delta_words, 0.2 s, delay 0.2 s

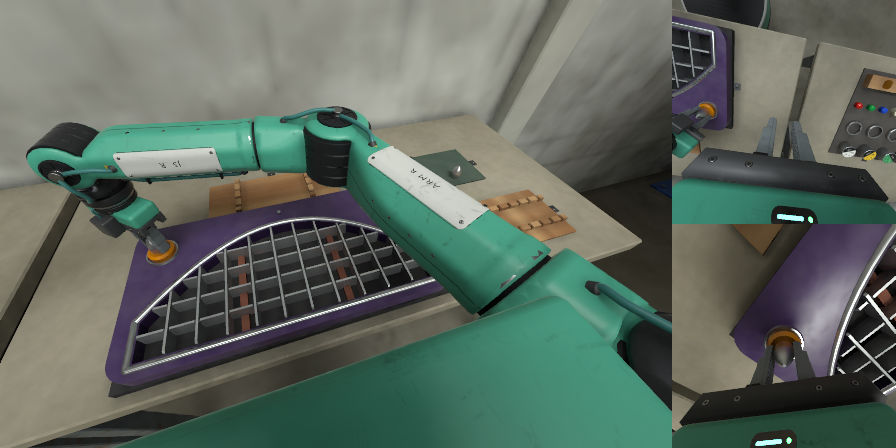R -368 417 294, 0 100 -2, 93 0 -36, 27. L -564 238 126, 0 100 0, -95 0 -30, 22. Base. Head -17 50. Camera 1345, 0 77 64, 100 0 0

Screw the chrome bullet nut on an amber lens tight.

R near 1 cw 2 open 15 L right 0 B500500500
